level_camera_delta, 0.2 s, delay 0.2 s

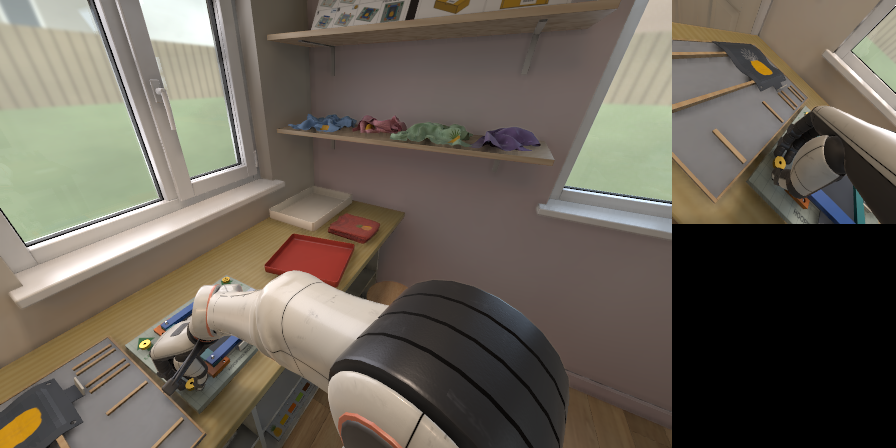R -336 612 347, 1 100 0, -95 0 31, 16, tips 20 47 176, 34 85 177, 9 84 178, -15 61 79, -32 59 72. Base. Camera 1452, 0 49 87, 100 0 0

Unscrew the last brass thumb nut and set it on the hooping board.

R500500500500500500502t500498500i500502500m500502500r500500500l500500501 B500500500
